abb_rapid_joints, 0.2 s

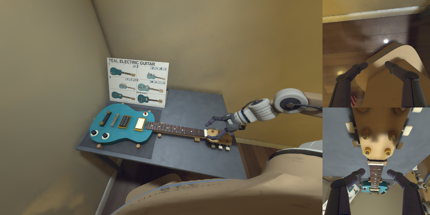R joints 102 99 -126 125 -42 6 -39, 271 -359 844, 28 50 -82, -87 49 0, 52, tips 0 -35 146, 0 34 147. L joints 16 27 -120 51 0 -20 -97, 50 330 431, 0 0 -100, 84 -54 0, 40, tips 0 28 146, 0 -28 147. Torso joints 480. Base. Head -20 49. Camera 93 -28 1346, 62 -23 -75, -34 -94 0
T_ROB_R: MoveAbsJ [102.1,98.6,-126.1,125.1,-41.8,5.8,-38.9], vmax, fine, tool0;
T_ROB_R: g_MoveTo 52.2;
T_ROB_R: Set_thumb [0.0,-34.8,146.4];
T_ROB_R: Set_index [0.0,34.0,146.7];
T_ROB_L: MoveAbsJ [15.9,27.3,-119.5,51.1,0.3,-20.5,-96.9], vmax, fine, tool0;
T_ROB_L: g_MoveTo 39.8;
T_ROB_L: Set_thumb [0.0,28.4,146.0];
T_ROB_L: Set_index [0.0,-27.9,146.5];
Set_torso [479.6];
Set_base [0.0,0.0,0.0];
Set_head [-20.1,48.6];

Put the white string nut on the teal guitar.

T_ROB_R: MoveAbsJ [100.8,97.4,-128.3,123.9,-38.5,5.2,-39.6], vmax, fine, tool0;
T_ROB_R: g_MoveTo 52.4;
T_ROB_R: Set_thumb [0.0,-35.1,146.5];
T_ROB_R: Set_index [0.0,34.4,146.8];
T_ROB_L: g_MoveTo 40.0;
T_ROB_L: Set_index [0.0,-28.3,146.3];
Set_base [0.1,0.0,0.0];
